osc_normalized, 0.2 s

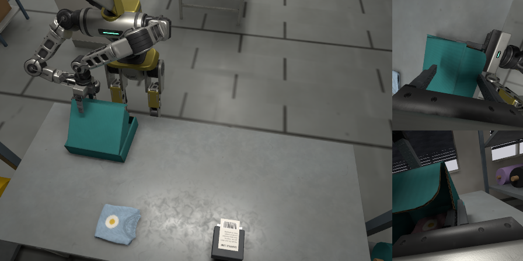R 413 -149 124, 99 -5 12, -5 -100 1, 2. L 391 -81 196, 23 -15 -96, -97 3 -24, 95. Base. Camera 1108 530 1207, -53 -7 -84, -14 99 0

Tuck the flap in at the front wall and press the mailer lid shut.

[0.000, 0.000, 0.000, 0.000, 0.000, 0.000, 1.00, 0.031, 0.001, -0.037, 0.000, 0.000, 0.000, -0.72, 0.000, 0.000, 0.000]
